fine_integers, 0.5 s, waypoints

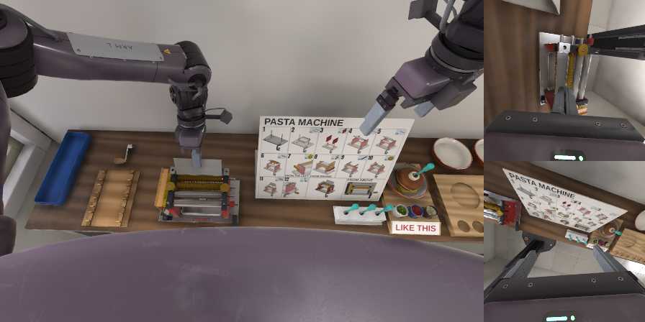R 377 -278 437, 0 0 -100, 34 -94 0, 110. L 416 125 180, -41 1 -91, -91 3 41, 1. Base. Head 0 63. Camera 119 -1 775, 45 0 -89, 0 -100 0
37651,-27834,43720,-30921,-5460,11,11000,41586,12518,18049,19590,-20188,-4403,123,0,0,0,-10,10986

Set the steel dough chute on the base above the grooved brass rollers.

37685,-27841,43702,-30922,-5461,19,11000,41344,12520,17846,19621,-20182,-4376,0,4,3,-1,-5,10982
